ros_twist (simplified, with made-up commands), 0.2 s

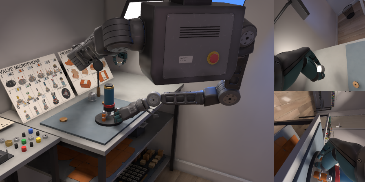R 356 170 37, 67 40 -62, -50 86 2, 5, tips 14 32 124, 15 61 125, 6 44 74, -10 40 66. L 675 83 248, 33 -1 -94, 6 100 1, 14, tips 15 -27 125, 15 -66 125, 6 -45 63, -10 -43 56. Base. Camera -975 498 738, 89 -28 -37, -29 -96 3

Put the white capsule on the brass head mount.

right_twist: {linear: {x: 0.000, y: 0.000, z: 0.000}, angular: {x: 0.00, y: 0.00, z: 0.00}}
right_gripper: {position: 0.000}
right_thumb: {thumb_x: 0.000, thumb_y: 0.000, thumb_z: 0.000}
right_index: {index_x: 0.000, index_y: 0.000, index_z: 0.000}
right_middle: {middle_x: 0.000, middle_y: 0.000, middle_z: 0.000}
right_ring: {ring_x: 0.000, ring_y: 0.000, ring_z: 0.000}
left_twist: {linear: {x: -0.203, y: 0.093, z: 0.039}, angular: {x: -0.01, y: 0.01, z: -0.64}}
left_gripper: {position: 0.000}
left_thumb: {thumb_x: 0.000, thumb_y: 0.000, thumb_z: 0.000}
left_index: {index_x: 0.000, index_y: 0.000, index_z: 0.000}
left_middle: {middle_x: 0.000, middle_y: 0.000, middle_z: 0.000}
left_ring: {ring_x: 0.000, ring_y: 0.000, ring_z: 0.000}
cmd_vel: {linear: {x: 0.000, y: 0.000}, angular: {z: 0.00}}
